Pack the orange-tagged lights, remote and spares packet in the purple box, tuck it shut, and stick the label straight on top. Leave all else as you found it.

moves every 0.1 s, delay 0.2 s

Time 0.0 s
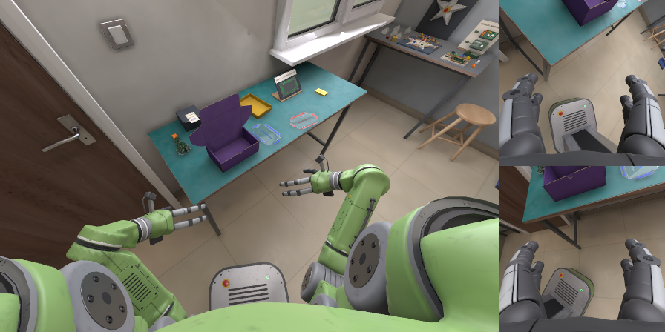C555 R543649335442571540576530557126t518426647i518574647m482574647r482426647e542632249 L443643303539576553591461488126t518574647i518426647m482426647r482574647e460638221

hold
R500497499 L500497499
R500490499e500491500 L500490499e500491500
R500482500e500482500 L500482500e500482500
R500475500e500477501 L500476500e499478501
R500474499e501477501 L499474499e498479503
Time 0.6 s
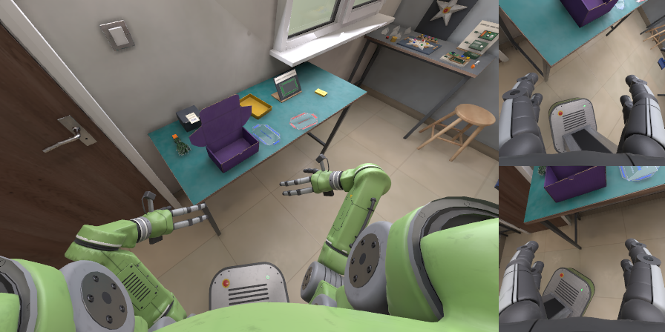C555 R543648335442571540576530557126t518426647i518574647m482574647r482426647e543632249 L443642303539576553591461488126t518574647i518426647m482426647r482574647e460638222

R500476499e500478500 L499476499e499478502
R500480500e500479499 L500480499e501478499
R500486500e499482498 L500487499e504480496
hold
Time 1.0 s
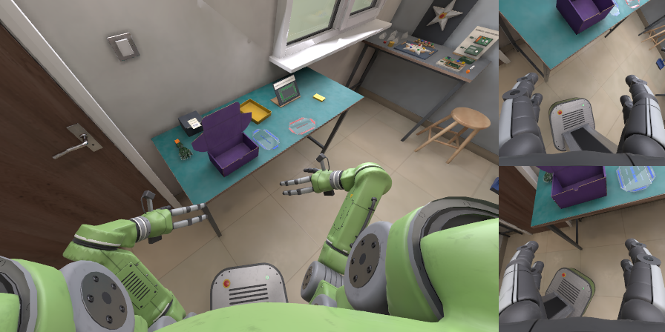C555 R543647335442571539576530557126t518426647i518574647m482574647r482426647e543632249 L443642303539576553591461488126t518574647i518426647m482426647r482574647e459639222

hold
hold
hold
L500499500
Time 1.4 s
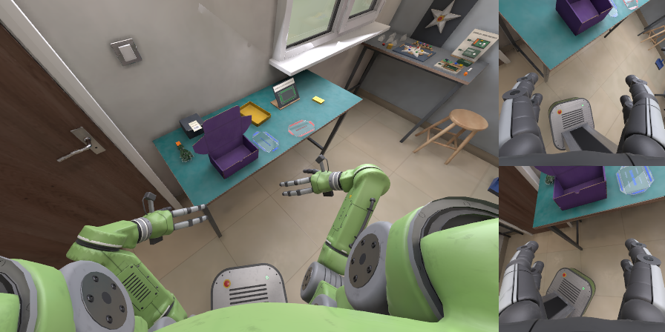C555 R543649335442571539576530557126t518426647i518574647m482574647r482426647e542632249 L443643303539576553591461488126t518574647i518426647m482426647r482574647e460638222

R502501500500501499500t500504500i500496500m500496500r500504500 L497501500499498501500t500495500i500505500m500505500r500495500
R509504502500502498500t500510500i500490500m500490500r500510500 L488506499497493503500t500490500i500510500m500510500r500490500
R519509505499504496500t500512500i500489500m500489500r500511500 L473512498495485505500t500488500i500512500m500512500r500488500e506496496
R531515508498507492500t500510500i500489500m500489500r500511500 L455518496492475509500t500490500i500511500m500511500r500489500
R540519511497509490500t500507500i500489500m500489500r500511500 L441521493491467513500t500493500i500511500m500511500r500489500
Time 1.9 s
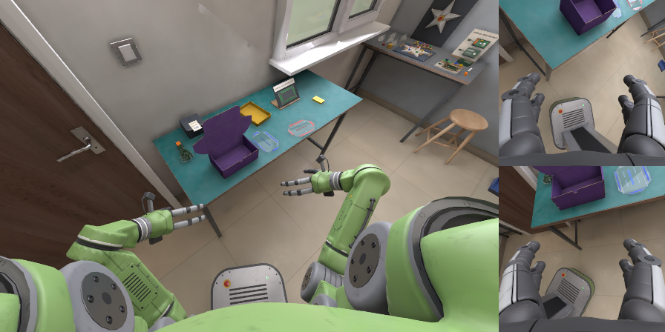C555 R546650336444572540578529555117t518433647i518566647m482566647r482433647e543632250 L439645303533578553593463496117t518567647i518434647m482434647r482567647e461638221

R545522513497511489500t500505500i500489500m500489500r500511500e509508514 L431518490491463515500t500495500i500511500m500511500r500489500
R546523514497511488500t500505500i500489500m500489500r500511500 L425512485493461518500t500495500i500511500m500511500r500489500
R546523514497511488500t500506500i500489500m500489500r500511500 L420504480496460520500t500494500i500511500m500511500r500489500
R546521514497511488500t500507500i500489500m500489500r500511500 L419495475499460523500t500493500i500511500m500511500r500489500
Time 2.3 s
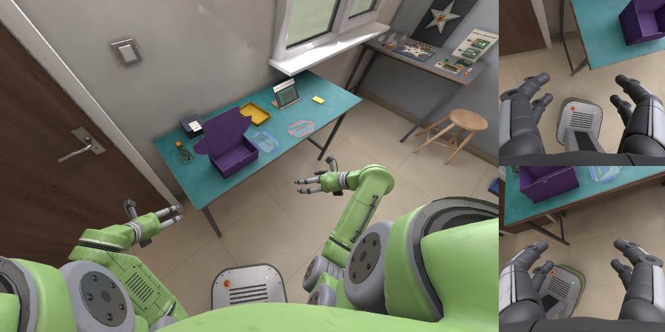C555 R563658341460581543588520543094t518443647i518553647m482553647r482447647e547634255 L412652300493587549588482544094t518557647i518447647m482447647r482553647e461639222

R546522513497511487500t500508500i500489500m500489500r500511500 L419486470502460525500t500492500i500511500m500511500r500489500
R542520511497510488500t500509500i500496500m500496500r500504500 L423476468504462528500t500491500i500505500m500505500r500495500
R531515508498508491500t500509500i500496500m500496500r500505500 L428466467506466530500t500491500i500505500m500505500r500495500
R520509506499506494500t500509500 L434458467508470532500t500491500i500504500m500504500r500496500
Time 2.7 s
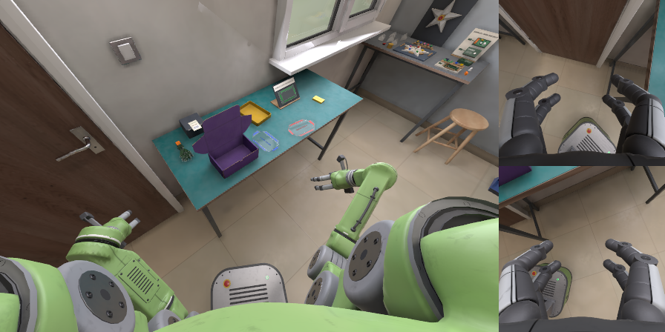C555 R583668346481588543596507529073t518452647i518541647m482541647r482459647e552635261 L377649289443576530552505586072t518548647i518460647m482460647r482540647e460640224

R509504502t500503499i500489498m500489498r500511498 L440449468510473535500t500496500i500502500m500502500r500498500
R502500500i500499500m500499500r500501500 L446441472510477538500t500494499i500514498m500514498r500486498
Rt500502500i500501500m500501500e499501499 L454434477510483540500t500499500i500501500m500501500r500499500e493495510
L462430485509490541500t500495499i500506499m500506499r500494499
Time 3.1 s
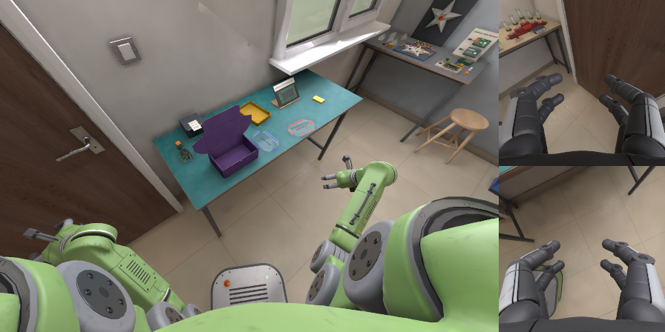C555 R591672348490590543597501522058t518460647i518534646m482534646r482466646e553635262 L348629276408538506509506599060t518539647i518463647m482463647r482537647e457641228

Rr500498500 L470431496506498540500t500499500i500495500m500495500r500505500
R500501499 L476438508500505537500
L482449521492510530500
L486464531485512523500
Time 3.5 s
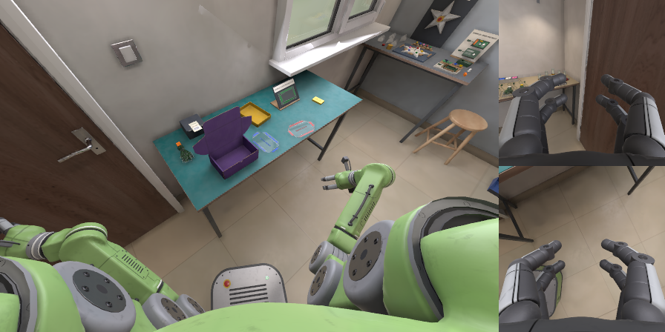C555 R591674348490590543598500522059t518462647i518537647m482537647r482463647e553637262 L333601272402482497498494600052t518535646i518467646m482467646r482532646e451643235

L489478535479513518500
L492488537475513514500
L495496537474512512500
L497501535474512511500
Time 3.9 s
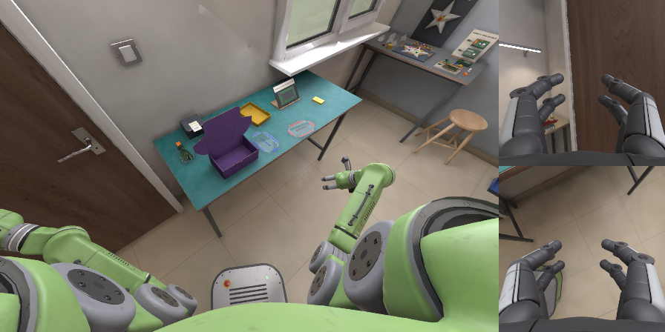C555 R591674348490590543598500522059t518463647i518538647m482538647r482463647e553637262 L328586286414454521513519597055t518536646i518465646m482465646r482535646e444643239

L498507534474512510500
L499512533474513509500
L499519531474515507500
L498529527476517501500
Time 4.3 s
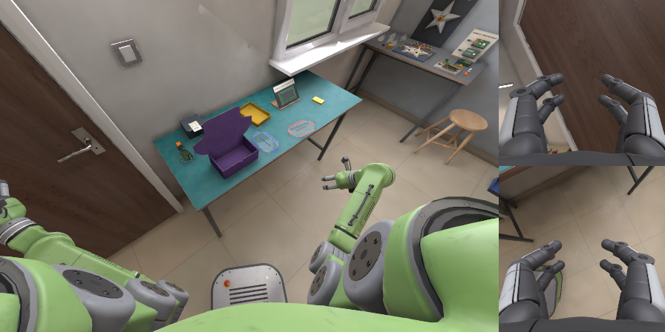C555 R591674348490590543598500522059t518463647i518538647m482538647r482463647e553637262 L327587302427455552522555580055t518536646i518465646m482465646r482535646e438643242

L496540522480520489500
L493550514483519478500
L492556504485515469500
L493558494485510463500
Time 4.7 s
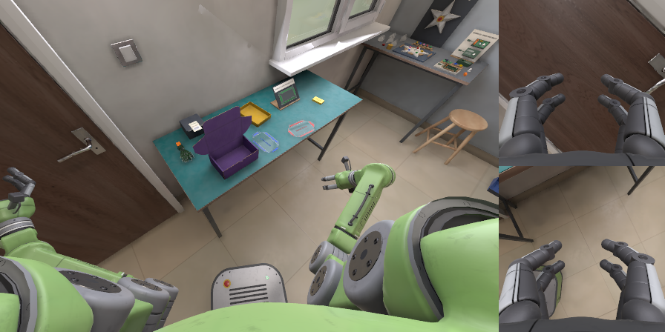C555 R591674348490590543598500522059t518463647i518538647m482538647r482463647e553637262 L327602314443479580544574551055t518536646i518465646m482465646r482535646e430642243

L495559485485504460500
L497560476484498459500
L501558467482492459500
L505554460481487460500
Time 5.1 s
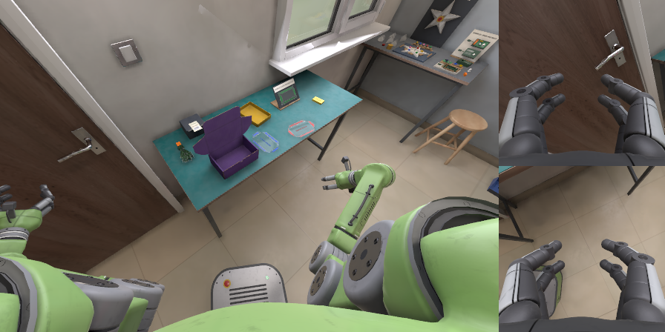C555 R591674348490590543598500522059t518463647i518538647m482538647r482463647e553637262 L324629311454525585582548530055t518536646i518465646m482465646r482535646e422640243

L508547454480482463500
L509538455481481469500
L507526464485484478500
L505515477490489487500
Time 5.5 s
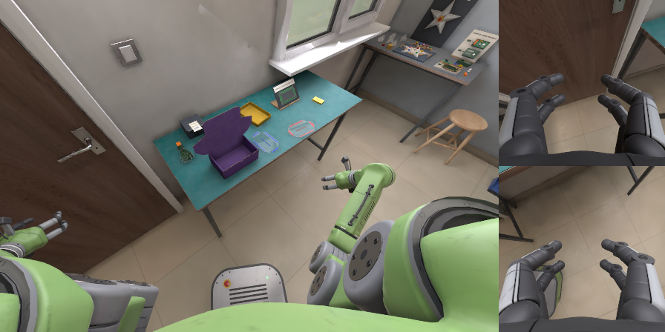C555 R591674348490590543598500522059t518463647i518538647m482538647r482463647e553637262 L326652294465569563591509541055t518536646i518465646m482465646r482535646e418638243

L503505490495495494500
hold
L501499500
hold
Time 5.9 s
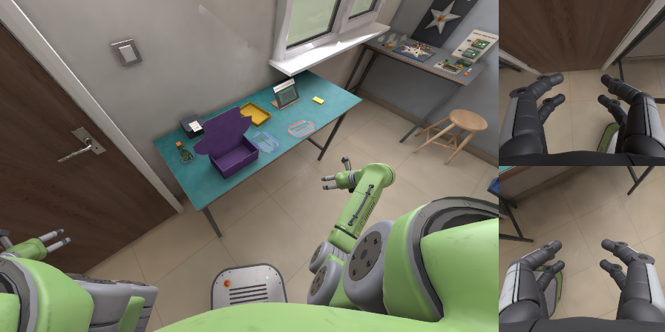C555 R591674348490590543598500522059t518463647i518538647m482538647r482463647e553637262 L328659285470582549585499552055t518536646i518465646m482465646r482535646e416637243

hold
hold
R501499498 L501499499
hold
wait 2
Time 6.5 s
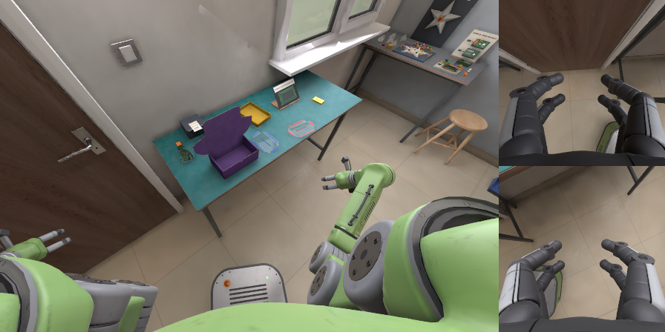C555 R591673348490590543598500522059t518463647i518538647m482538647r482463647e553637262 L328659285471582549585500552055t518536646i518465646m482465646r482535646e416637243

L501499499 B500499500
B502496502
B506491504
B509486507
B512481509
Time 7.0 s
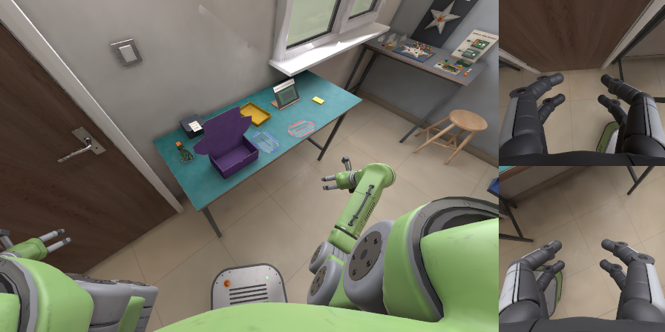C555 R592673348490590543598500522059t518463647i518538647m482538647r482463647e554637263 L328659285471582549585499552055t518536646i518465646m482465646r482535646e418637244

B515476512
B519470514
B522466516
B524462518
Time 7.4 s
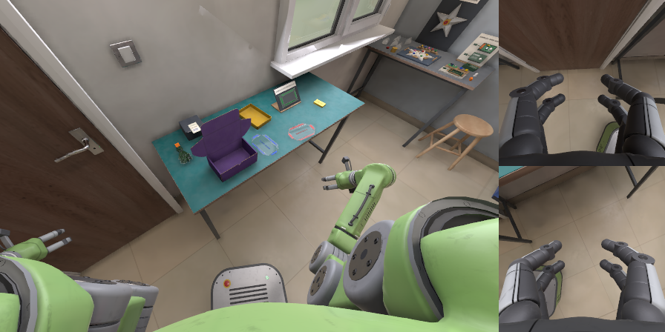C555 R592673348490590543598500522059t518463647i518538647m482538647r482463647e555637264 L328659285471582550585499552055t518536646i518465646m482465646r482535646e419637244

B526458520
B529454522
B532451524
B534448526
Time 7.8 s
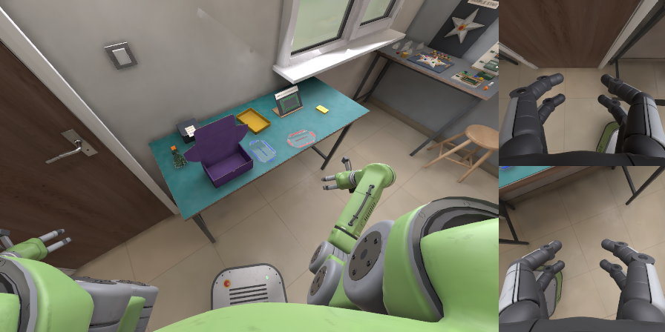C555 R592673348490590543598500522059t518463647i518538647m482538647r482463647e556637265 L328659285471582549585499552055t518536646i518465646m482465646r482535646e419637245

B536445527
B537443528
B538441528
B539439529
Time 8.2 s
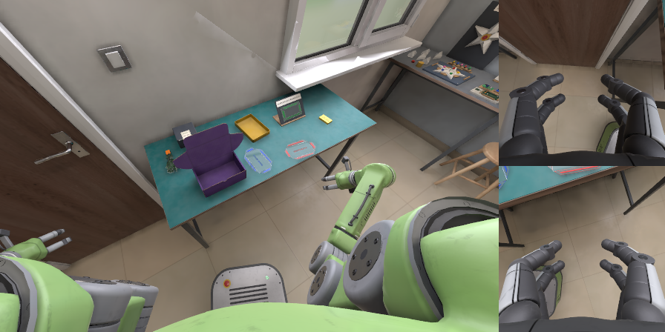C555 R591673348490590543598500522059t518463647i518538647m482538647r482463647e556637265 L328659285471582550585499552055t518536646i518465646m482465646r482535646e419637245

B540438530
B541438531
B541437531
B541437530
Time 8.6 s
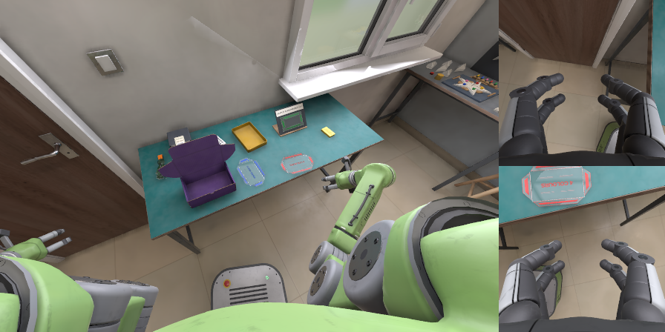C555 R591673348490590543598500522059t518463647i518538647m482538647r482463647e556637266 L328658285470582549585499552055t518536646i518465646m482465646r482535646e419637245

B540438530
B540439530
B538441529
B537443528
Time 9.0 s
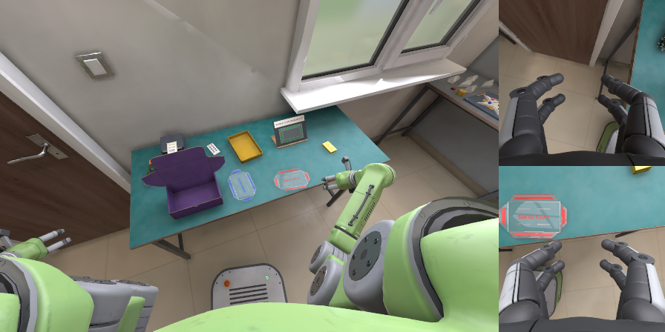C555 R591673348490590543598500522059t518463647i518538647m482538647r482463647e555637265 L328658285470582549585500552055t518536646i518465646m482465646r482535646e419637244

B535445526
B534447525
B532450524
B530454523
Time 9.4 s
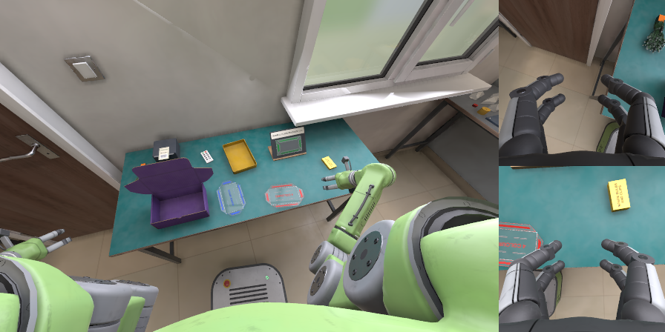C555 R591673348490590543598500522059t518463647i518538647m482538647r482463647e555637264 L328658285470582549585500552055t518536646i518465646m482465646r482535646e419637244

B527458521
B525461518
B522466516
B518470514
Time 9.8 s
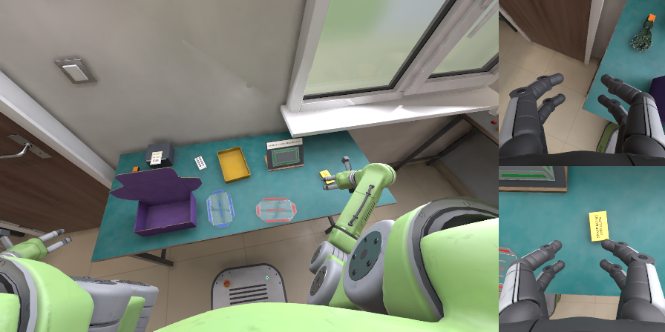C555 R591674348490590543598501522059t518463647i518538647m482538647r482463647e554637263 L328658285470582549585500552055t518536646i518465646m482465646r482535646e418637244

B515475512
L499500498500500500500 B512480510
B510486507
B506491505
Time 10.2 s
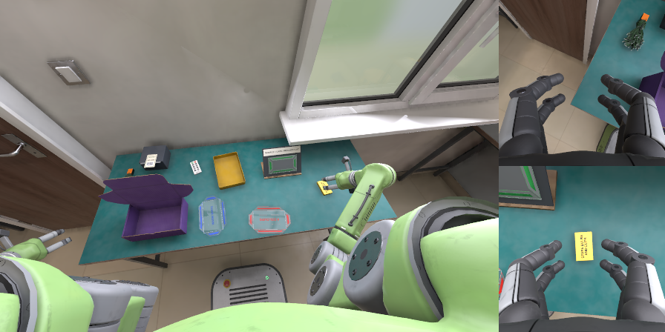C555 R591674348490590543598500522059t518463647i518538647m482538647r482463647e553637262 L328658285470582549585500552055t518536646i518465646m482465646r482535646e417637243

B503495502
hold
hold
hold
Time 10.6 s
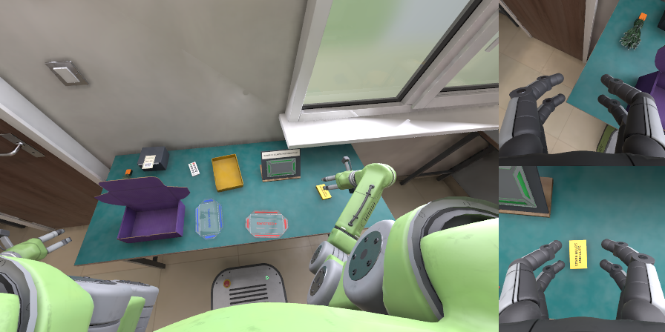C555 R591674348490590543598500522059t518463647i518538647m482538647r482463647e553637261 L328658285470582549585500552055t518536646i518465646m482465646r482535646e416637242

hold
hold
R498510501
R495521503
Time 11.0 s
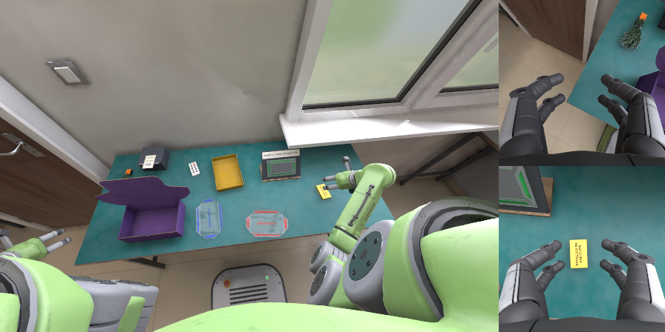C555 R591673348490590543598500522059t518463647i518538647m482538647r482463647e553637262 L328658285470582549585500552055t518536646i518465646m482465646r482535646e417637243

R493531504500499500500
R494534505
R496530503
R499522501
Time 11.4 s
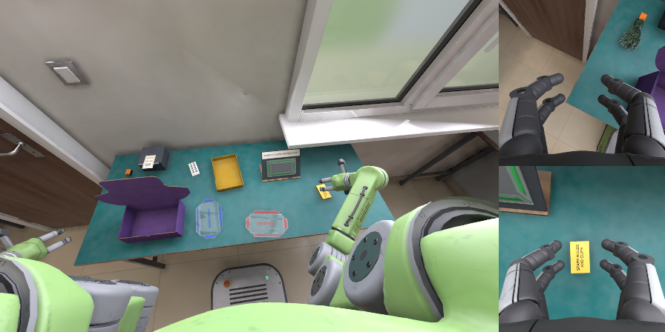C555 R589683350490590542597500523059t518463647i518538647m482538647r482463647e552639261 L328658285470582549585500552055t518536646i518465646m482465646r482535646e417637243

R501513500
R500508499
R500504499
hold
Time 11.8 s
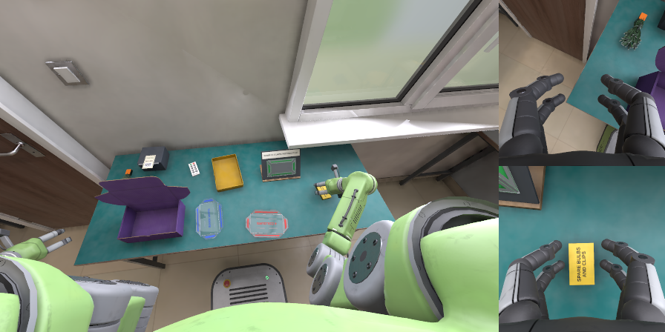C555 R588692351490590542597500523059t518463647i518538647m482538647r482463647e551640261 L328658285470582549585500552055t518536646i518465646m482465646r482535646e416637243

hold
R501500499
R501501499
hold
hold
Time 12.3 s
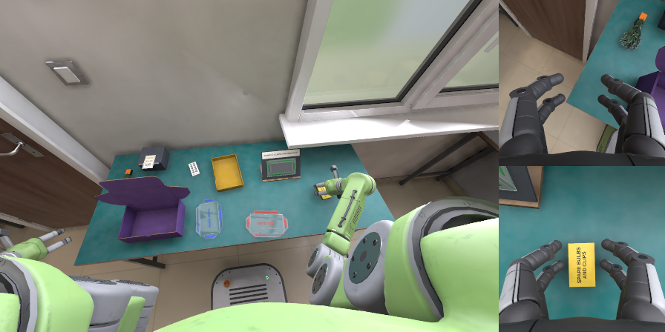C555 R588693351490590542597500523059t518463647i518538647m482538647r482463647e551640261 L328658285470582549585500552055t518536646i518465646m482465646r482535646e417637243

R500500499
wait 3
R501501499
R501502499
hold
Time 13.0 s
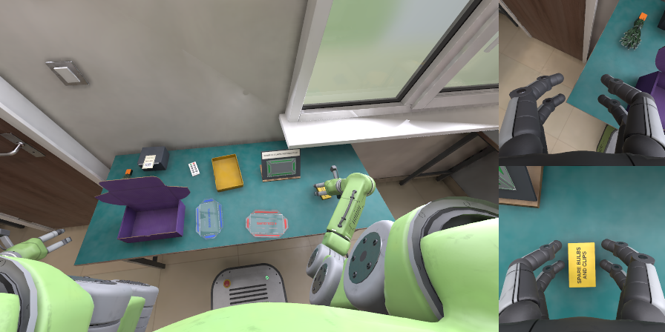C555 R588693351490590542597500523059t518463647i518538647m482538647r482463647e551640261 L328658285470582549585500552055t518536646i518465646m482465646r482535646e417637243

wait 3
R500502499
hold
R500503499
hold
hold
R501501499t500506500i500494500m500494500r500505500
R501500499t500511500i500489500m500489500r500511500
Rt500503499i500495499m500495499r500505499
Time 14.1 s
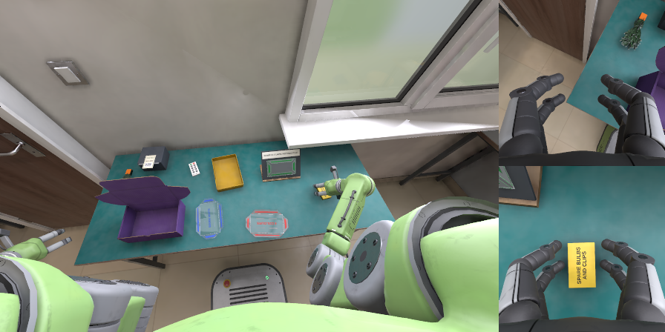C555 R588694351490590543597500523059t518463647i518538647m482538647r482463646e551640261 L328659285470582549585500552055t518536646i518465646m482465646r482535646e417637243

Rt500507498i500490498m500489498r500511498
Rt500510498i500485497m500484497r500515497
Ri500486497
Rt500506499i500491498
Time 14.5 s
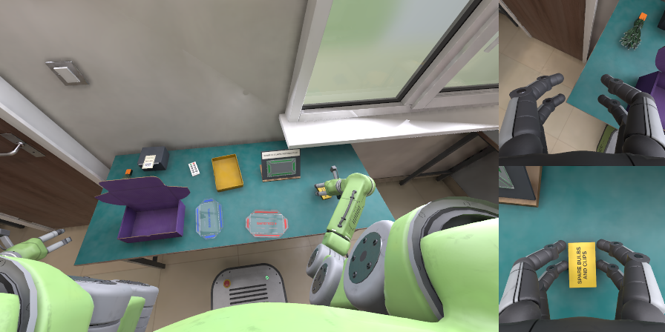C555 R588694350490590542597500523040t518472646i518527646m482529646r482471646e551640260 L328658285470582549585500552055t518536646i518465646m482465646r482535646e416637243

Rt500496502i500507503m500498501r500502501
R500498500i500509503m500497501
R500495500
R501488499m500495500r500504500
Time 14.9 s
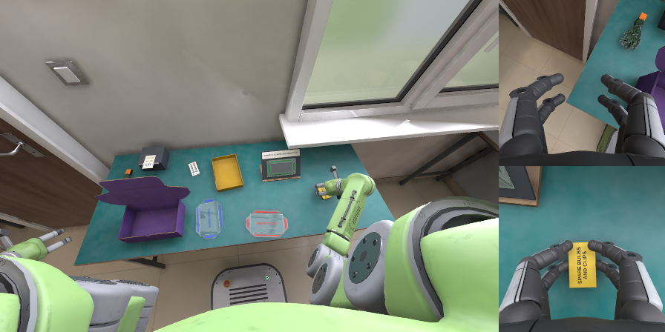C555 R588694351490590542597500523027t518477646i518520645m482529647r482471647e551640261 L328658285470582549585500552055t518536646i518465646m482465646r482535646e417637243

R501481498m500495499r500505499
R501474497m500495499r500506499
R501471497m500494498
R502476497r500507498
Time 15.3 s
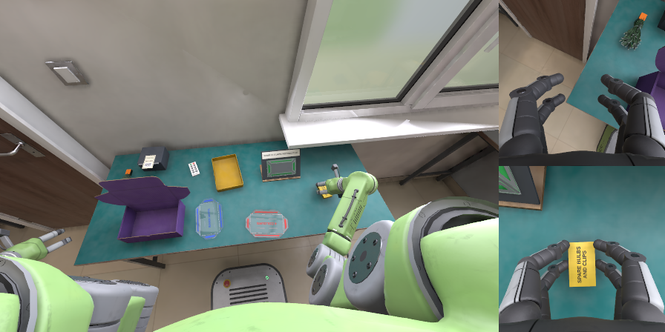C555 R588688350490590542597500523035t518474647i518525646m482529648r482471647e551639260 L328658285470582549585500552055t518536646i518465646m482465646r482535646e416637243

R502484498m500494498
R501492499m500493498r500508498
hold
Rm500492498r500508498
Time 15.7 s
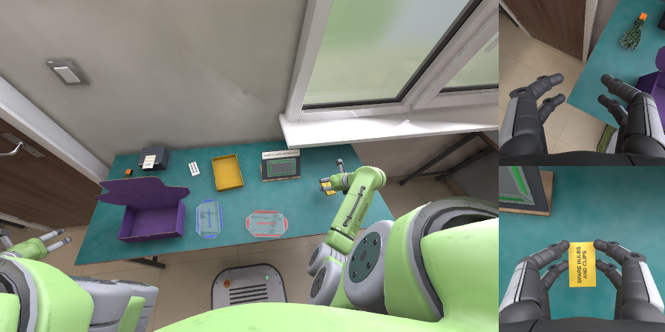C555 R589679349490590543597500523035t518474647i518525646m482529647r482472647e552638261 L328658285470582549585500552055t518536646i518465646m482465646r482535646e417637243

Rr500509498
Rm500491498
B500501500
Rm500490498r500510498 B500502500
B499504500
Rr500511498 B499506500
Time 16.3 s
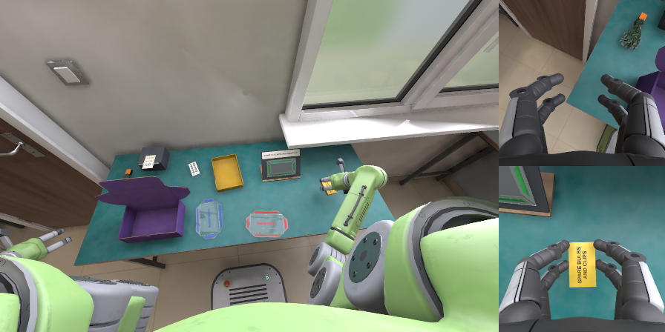C555 R589679349490590542597500523035t518474647i518525646m482528647r482472647e551638261 L328658285470582549585500552055t518536646i518465646m482465646r482535646e416637243

Rm500489498 B499507500
Rr500511497 B499508500
Rm500488497 B498509500
Rr500512497 B498510500
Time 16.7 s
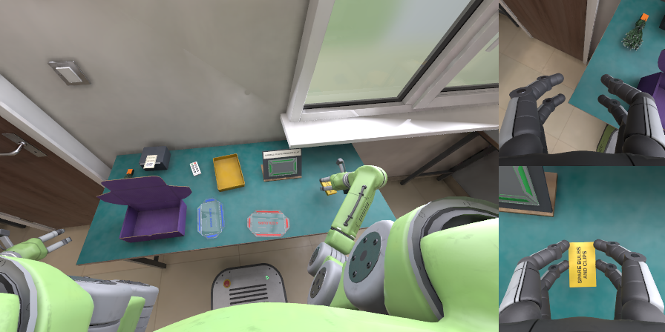C555 R589679349490590542597500523035t518474647i518525646m482528647r482472647e551638261 L328658285470582549585500552055t518536646i518465646m482465646r482535646e416637243

Rm500487497 B498510500
Rr500512497 B499510500
B499510500
Rm500486497r500513497 B499510500
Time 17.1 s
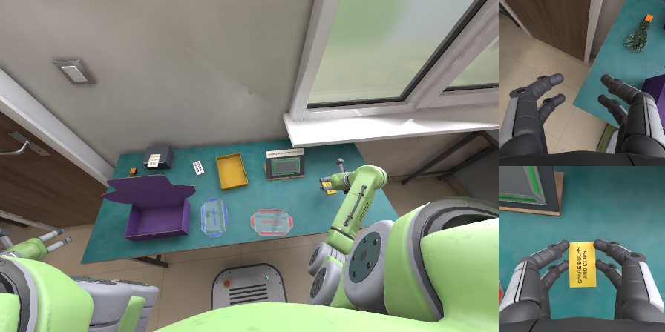C555 R589679349490590542597500523035t518474647i518525646m482528647r482472647e551638261 L328658285470582549585500552055t518536646i518465646m482465646r482535646e416637243

Rm500486496 B498509500
B498508500
Rm500485496r500514496 B499507500
B500506500
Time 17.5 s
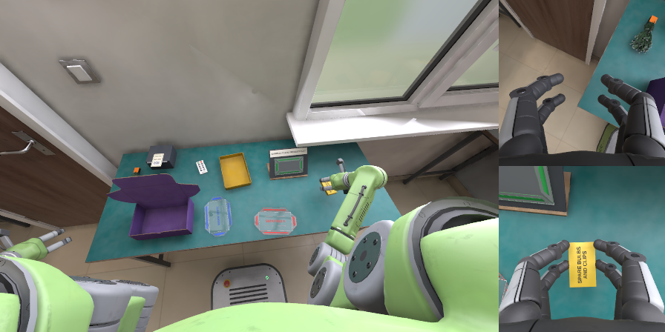C555 R589679349490590542597500523035t518474647i518525646m482528647r482472647e552638261 L328659285470582549585500552055t518536646i518465646m482465646r482535646e416637243

Rm500485496 B500504500
Rr500515496
Rm500484496 B499501500
hold
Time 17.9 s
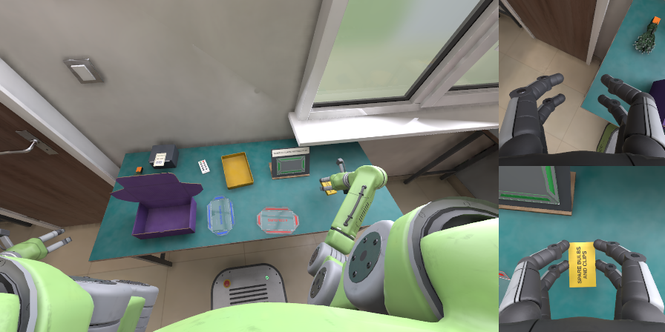C555 R589679349490590542597500523035t518474647i518525646m482528647r482472647e552638261 L328659285470582549585500552055t518536646i518465646m482465646r482535646e417637243

Rr500516496 B499503500
Rm500483496 B500504500
B499506500
Rm500483495r500517495 B499507500
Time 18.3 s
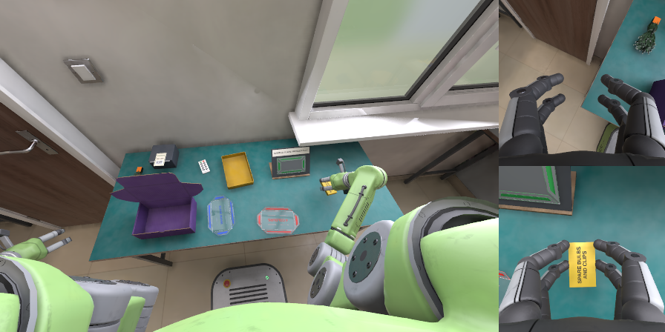C555 R588679349490590543597500523035t518474647i518525646m482528647r482472647e551638261 L328658285470582549585500552055t518536646i518465646m482465646r482535646e416637243

B499508500
Rm500482495 B499509500
B498510500
Rr500518495 B498510500
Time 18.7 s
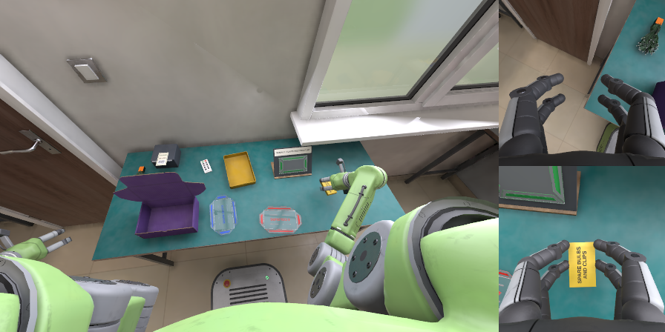C555 R589679349490590542597500523035t518474647i518525646m482527647r482472647e551638261 L328658285470582549585500552055t518536646i518465646m482465646r482535646e416637243

B498510500
Rm500481495 B499510500
Rr500519494 B499510500
Rm500481494 B499509500
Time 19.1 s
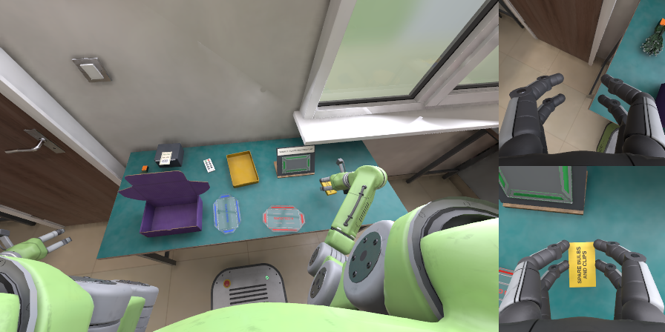C555 R589679349490590542597500523035t518474647i518525646m482527647r482472647e551638261 L328658285470582549585500552055t518536646i518465646m482465646r482535646e416637243

B498508500
B499507500
Rm500480494r500520494 B499506500
B499504500
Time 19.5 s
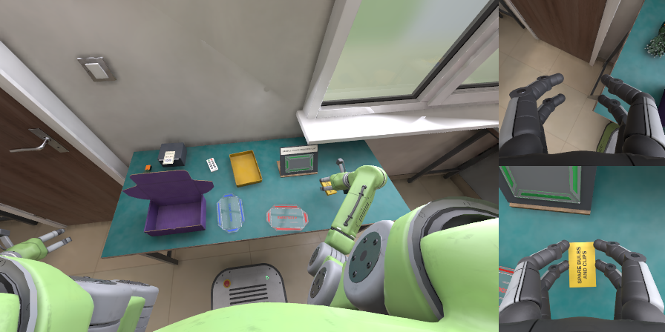C555 R589679349490590542597500523035t518474647i518525646m482527647r482472647e552638261 L328659285470582549585500552055t518536646i518465646m482465646r482535646e416637243

hold
B500501500
Rr500521494
Rm500479493 B500503500
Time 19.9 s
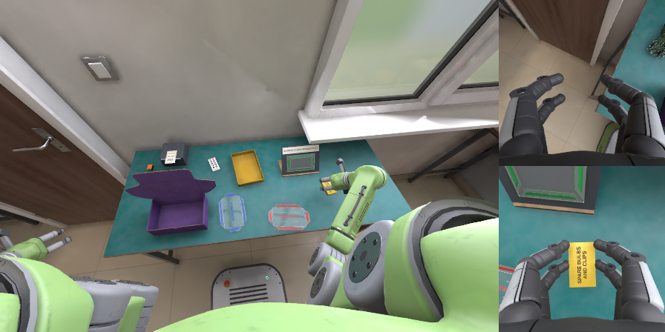C555 R589679350490590543597500523035t518474647i518525646m482527647r482472647e552638261 L328659285470582549585500552055t518536646i518465646m482465646r482535646e417637243

B500504500
Rr500521493 B499506500
Rr500522493 B499507500
Rm500479493 B498509500
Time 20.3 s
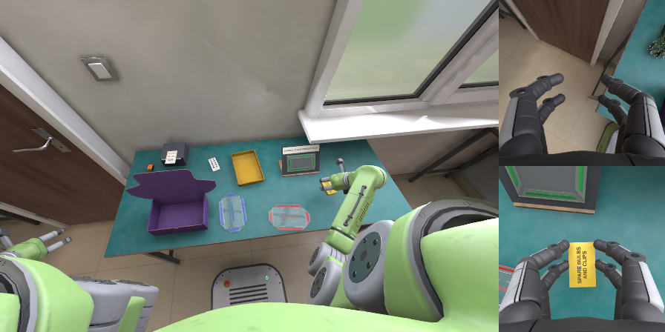C555 R588679349490590542597500523035t518474647i518525646m482527647r482472647e551638261 L328658285470582549585500552055t518536646i518465646m482465646r482535646e416637243

Rm500478493 B498509500
B498510500
Rr500523493 B499510500
B499510500
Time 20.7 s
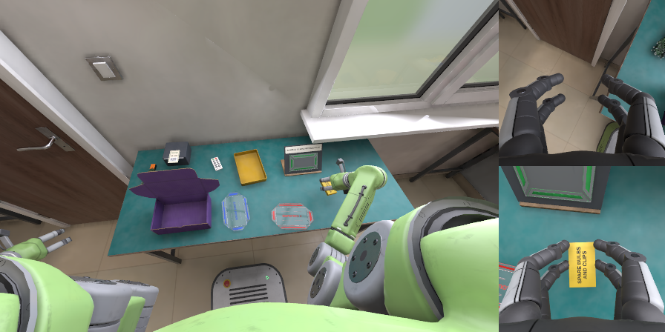C555 R589679349490590542597500523035t518474647i518525646m482527647r482472647e551638261 L328658285470582549585500552055t518536646i518465646m482465646r482535646e416637243

B499510500
B498510500
Rm500477492r500524492 B498509500
B499508500
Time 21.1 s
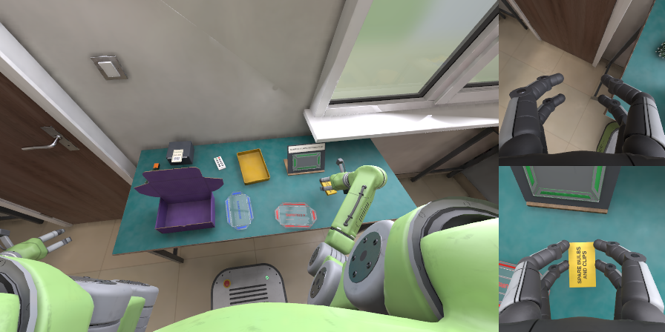C555 R589679349490590542597500523035t518474647i518525646m482527647r482472647e551638261 L328658285470582549585500552055t518536646i518465646m482465646r482535646e416637243

B499507500
B499505500
B499503500
Rr500525492 B500502500
